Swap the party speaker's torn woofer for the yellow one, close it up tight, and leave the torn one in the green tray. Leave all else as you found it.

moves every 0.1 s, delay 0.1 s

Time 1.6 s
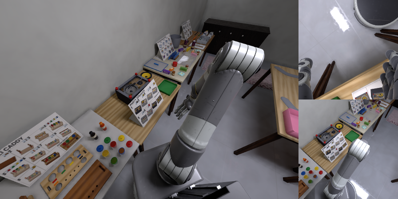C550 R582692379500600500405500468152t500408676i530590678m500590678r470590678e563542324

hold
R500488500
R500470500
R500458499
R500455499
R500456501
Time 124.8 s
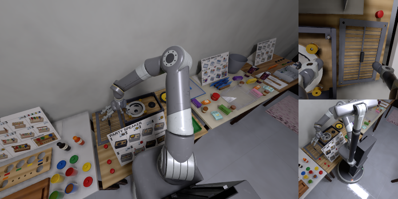C550 R440684370480598493409479464110t500432676i530623658m500565679r470624657e528557349

R500507499
R500514500499500499500
R500515500
R501512498
R507507488
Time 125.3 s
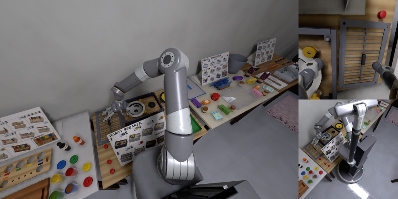C550 R440690369481598492409479464110t500432676i530623658m500565679r470624657e526560351

R513502478
R519500478
R526501480
R526500494t500490499e517493495
R522500506t500487499e517498498
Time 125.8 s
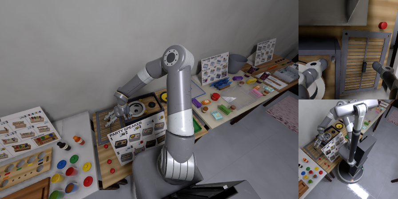C550 R447691361481598492409479463102t500440676i530623658m500565679r470624657e529555349

R507500517t500488499e509505504
R491500522t500494499e499512510
R482500520t500501500
R478500514
R476500505t500509502
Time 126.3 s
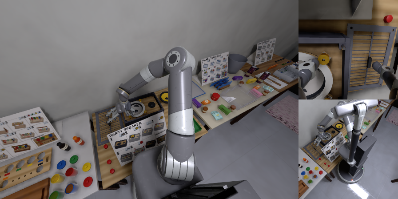C550 R447691369481598492409480465118t500424674i530623658m500565679r470624657e531559351

R479500496t500510502
R494500484t500510502
R509500477t500504501
R519499479t500499500
R524500485
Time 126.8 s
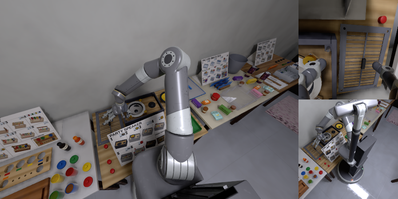C550 R443691364481598492409479463102t500440677i530623658m500565679r470624657e527558351

R525501495t500490499
R521500505500501500500t500487498
R506500517t500488498
R491500523
R482500521t500499500
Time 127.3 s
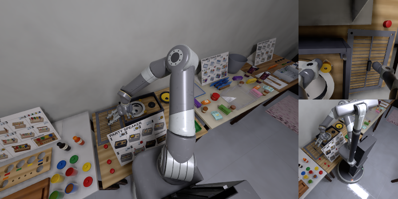C550 R450691365481598492409479465114t500428675i530623658m500565679r470624657e533555348

R477500515t500505501
R477500505t500509502
R480500495t500510502
R494500484t500510502e497498498
R509500477t500505501
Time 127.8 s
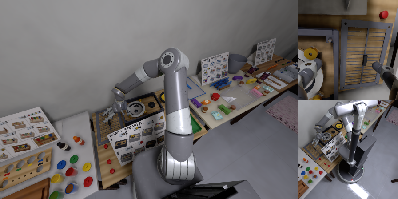C550 R440691368481598492409480464111t500431676i530623658m500566679r470624657e527560352

R519500479t500501500
R524500485t500494499
R524501495t500490499
R521500505t500487499
R507500516t500487498
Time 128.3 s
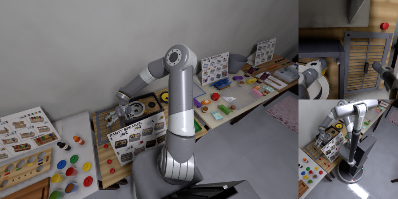C550 R450690361481598492409479465104t500438677i530623658m500565679r470624657e531555348

R492500523t500491498
R482500521t500498500
R477500515t500504501
R476500505t500508502
R480500496t500510502
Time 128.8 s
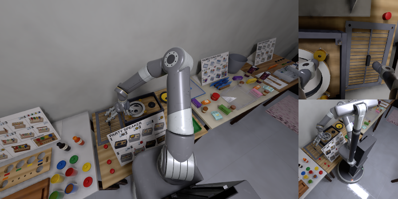C550 R444690370481598492409480465118t500424674i530623658m500565679r470624657e530559351

R494500484t500510502
R509500477
R520500478t500501500
R524500485t500495499
R524501495t500490499e518495496
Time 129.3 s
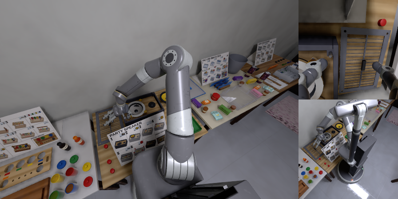C550 R445690362481598492409479464101t500442677i530623658m500565679r470624657e528556349

R521500505t500488499
R507500517t500488499
R492500523t500493499
R482501521t500499500
R477500515t500504500
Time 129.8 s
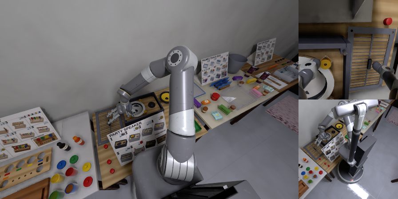C550 R449690368481598492408480465118t500425675i530623658m500565679r470624657e533557349

R476500505t500508501
R479500497t500510501
R488500496t500509501
Rt500505501
R500499500t500501501
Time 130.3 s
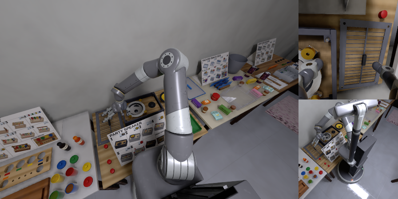C550 R440691369481598492409480465109t500433676i530623658m500565679r470624657e526560352

Rt500499500
hold
hold
R507500488
R513500477
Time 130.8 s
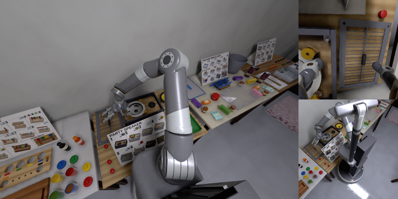C550 R440690369481598492409479465110t500433676i530623658m500565679r470624657e526560352

R519499477
R524500485t500493500
R525501496t500490500
R521500506t500488499
R506500516t500490499
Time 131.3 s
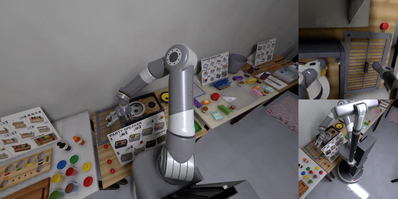C550 R450690361481598492409479465108t500435677i530623658m500565679r470624657e531554347

R491500523t500497499
R482500520t500501500e492514512
R477500514t500506501
R476500505t500509501
R479500495t500511501
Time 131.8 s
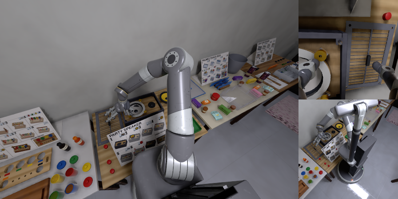C550 R445690370481598492409480465118t500424675i530623658m500565679r470624657e530559351

R493500484t500510501
R509500477t500504501
R519500478t500499500
R523500485t500494500
R524501495t500490499
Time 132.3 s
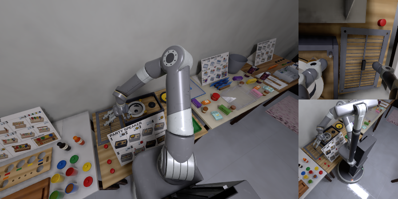C550 R445690362481598492409479464101t500441676i530623658m500566679r470624657e528556349

R521500505t500488499
R507500516t500488499
R491500523t500494499
R482500520t500499500
R477500514t500505501
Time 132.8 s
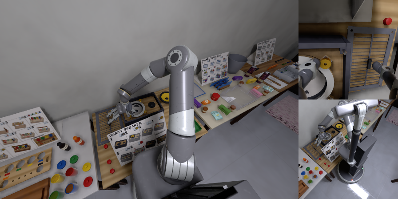C550 R449690367481598492409479465118t500425675i530623658m500565679r470624657e532556349

R476500505t500509502
R480501496t500511502e489506504
R495500484t500509501
R509499477t500503500
R519499478t500498500
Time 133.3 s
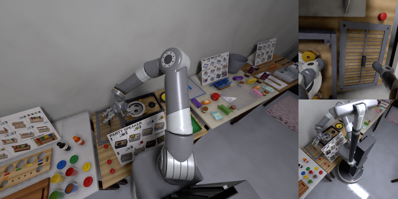C550 R441690367481598492409480464108t500435676i530623658m500566679r470624657e527559351

R523500486t500493499
R524501496t500490499
R520501505t500490499
R506501515t500493499
R491500522t500498500
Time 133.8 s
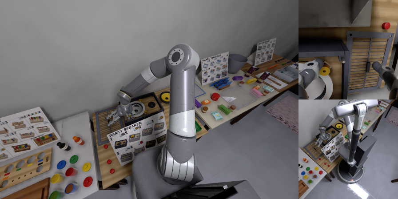C550 R451690361481598492409479465110t500432676i530623658m500566679r470624657e533554347

R482500520t500501500
R477500514t500506501
R476500504t500509501
R479500497t500510501
R488500496t500507501
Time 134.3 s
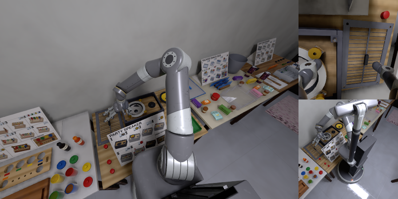C550 R442690370481598492409479464112t500431675i530623658m500566679r470624657e528559351

Rt500501501
Rt500499500
Rt500498500
R500498500
R501487500
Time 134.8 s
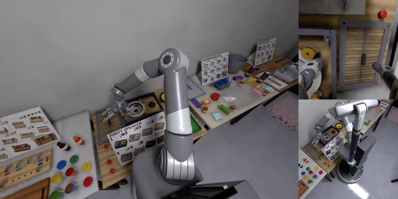C550 R440690369481598492409479465109t500433676i530623658m500566679r470624657e526560352

R505477502
R518481507e521491493
R532491513e529496496
R540499517
R542503517
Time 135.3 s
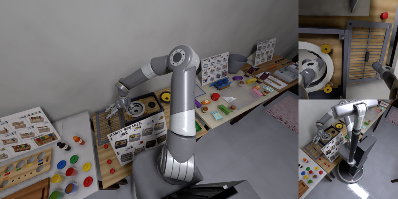C550 R450682373481598493409479464110t500433676i530623658m500566679r470624657e534556348

R539504515
R537503515
R532503513
R525503510
R514502506
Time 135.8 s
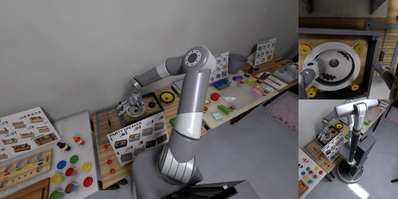C550 R469684381480598492409479464110t500433676i530623658m500566679r470624657e549556346

hold
hold
hold
R500507500
R500514500
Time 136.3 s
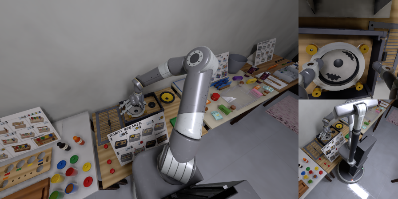C550 R472685382481598492409479465110t500433676i530623658m500566679r470624657e551556346

R500515500
R501512497
R507507487e505499498
R512502479e510492491
R519500478
